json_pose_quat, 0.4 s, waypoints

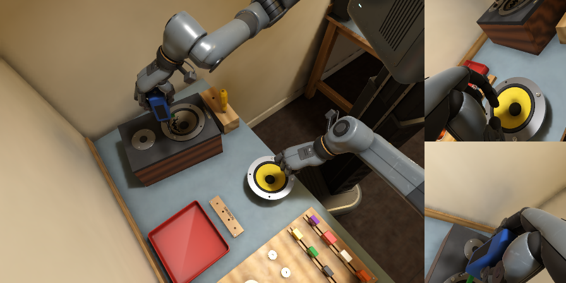R 665 -29 354, 1 -1 -100, 100 -3 1, 36, tips 18 23 123, 26 75 125, 6 76 125, -14 68 121. L 322 158 159, 1 0 -100, -100 8 -1, 4, tips 17 -32 107, 25 -61 109, 6 -44 75, -13 -41 67. Base. Camera 558 442 928, -2 -48 -87, -98 19 -9
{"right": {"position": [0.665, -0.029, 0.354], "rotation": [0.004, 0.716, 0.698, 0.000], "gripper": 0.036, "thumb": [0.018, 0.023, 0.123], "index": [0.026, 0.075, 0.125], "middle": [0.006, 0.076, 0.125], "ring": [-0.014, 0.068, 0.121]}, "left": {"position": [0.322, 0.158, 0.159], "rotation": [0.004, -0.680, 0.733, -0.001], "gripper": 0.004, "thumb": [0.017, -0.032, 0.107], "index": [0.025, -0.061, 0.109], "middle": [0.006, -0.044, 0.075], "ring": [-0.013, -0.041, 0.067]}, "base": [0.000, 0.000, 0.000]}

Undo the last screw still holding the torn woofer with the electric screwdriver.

{"right": {"position": [0.660, -0.026, 0.354], "rotation": [0.004, 0.716, 0.698, 0.002], "gripper": 0.023, "thumb": [0.022, 0.053, 0.113], "index": [0.024, 0.055, 0.120], "middle": [0.006, 0.064, 0.121], "ring": [-0.015, 0.068, 0.121]}, "left": {"position": [0.321, 0.158, 0.160], "rotation": [-0.001, -0.679, 0.734, 0.001], "index": [0.025, -0.062, 0.109]}}
